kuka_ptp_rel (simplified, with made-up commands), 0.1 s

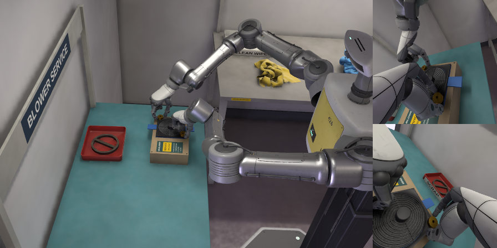R joints 66 74 -85 101 71 -31 25, 692 -354 89, -1 0 -100, 88 47 -1, 18, tips 15 27 134, 17 73 135, 7 48 68, -11 47 60. L joints 84 12 -91 88 50 -48 59, 590 -248 90, 0 0 -100, -62 79 0, 17, tips 15 -28 134, 16 -74 135, 7 -49 68, -11 -47 60. Torso joints 777. Base. Camera 637 936 1162, -4 -76 -65, -100 0 6

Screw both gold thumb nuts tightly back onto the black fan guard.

R: PTP_REL {A1 0.26, A2 -0.56, A3 1.23, A4 -2.09, A5 8.73, A6 -1.27, A7 -12.72}
R: GRIP(17.8)
R: SET_middle({middle_x 0.0, middle_y -1.0, middle_z 2.1})
R: SET_ring({ring_x 0.0, ring_y -1.2, ring_z 2.2})
L: PTP_REL {A1 -0.53, A2 -0.96, A3 0.58, A4 0.01, A5 -2.28, A6 -4.12, A7 5.55}
L: GRIP(18.0)
L: SET_ring({ring_x 1.0, ring_y 1.2, ring_z 2.2})
